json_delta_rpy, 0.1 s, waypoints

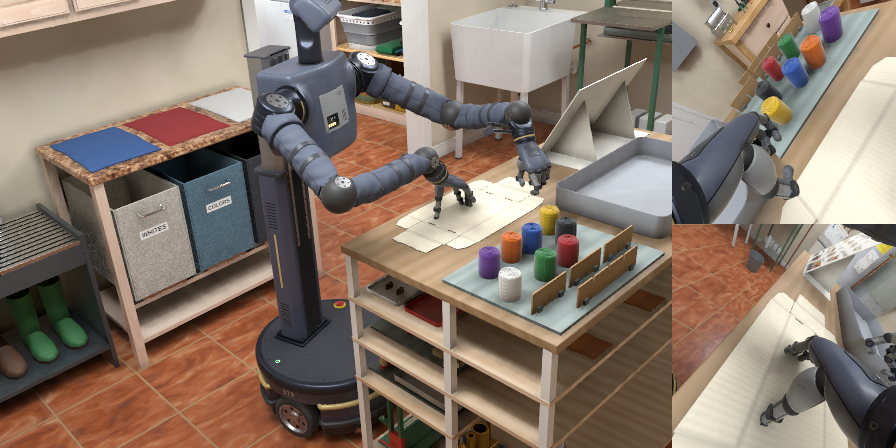R 452 68 15, 1 1 -100, 29 96 1, 96, tips 17 -8 124, 21 105 124, 5 110 124, -13 106 122, -28 105 102. L 663 134 80, -5 4 -100, -76 64 7, 26, tips 17 -19 106, 16 -75 108, 6 -44 75, -10 -40 67, -22 -39 60. Base. Camera 1310 -1676 973, -53 72 -45, 83 55 -9

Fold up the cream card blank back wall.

{"right": {"position": {"x": 4.4, "y": -82.6, "z": -18.2}, "rotation": {"roll": -0.7, "pitch": 0.7, "yaw": -0.2}, "thumb": {"thumb_x": -2.7, "thumb_y": -6.9, "thumb_z": -3.0}, "index": {"index_x": 0.0, "index_y": 0.3, "index_z": -0.3}, "middle": {"middle_x": -1.0, "middle_y": -8.0, "middle_z": 2.4}, "ring": {"ring_x": 0.0, "ring_y": -0.2, "ring_z": 0.0}, "little": {"little_x": -0.2, "little_y": 0.2, "little_z": -0.3}}, "left": {"position": {"x": -21.8, "y": -89.0, "z": -29.9}, "rotation": {"roll": 0.1, "pitch": 0.6, "yaw": -0.1}, "thumb": {"thumb_x": 0.0, "thumb_y": 0.1, "thumb_z": -0.1}, "index": {"index_x": -0.1, "index_y": 0.9, "index_z": -0.2}, "middle": {"middle_x": 0.0, "middle_y": -0.1, "middle_z": 0.0}, "ring": {"ring_x": 0.1, "ring_y": -0.1, "ring_z": -0.1}, "little": {"little_x": 0.0, "little_y": 0.5, "little_z": 0.4}}, "base": {"forward": 0.1, "left": 0.0, "turn_left": -0.1}}
